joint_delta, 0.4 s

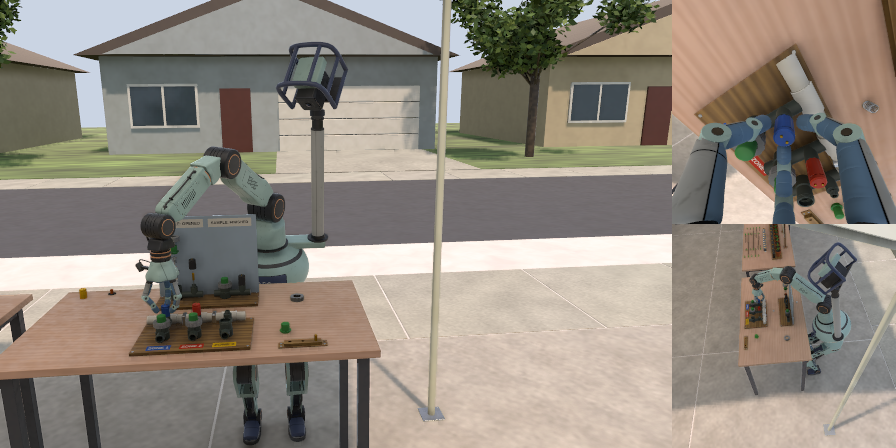R joints 29 40 72 6 58 -151, 514 -293 85, 0 0 -100, -48 87 0, 35, tips 0 -25 146, 22 12 147, -22 13 147. Torso joints 160. Base. Camera 2027 84 685, -97 9 -23, 10 100 -1

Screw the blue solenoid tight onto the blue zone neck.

R500500500500500492494t500504500i495498500m505497500 B500500500
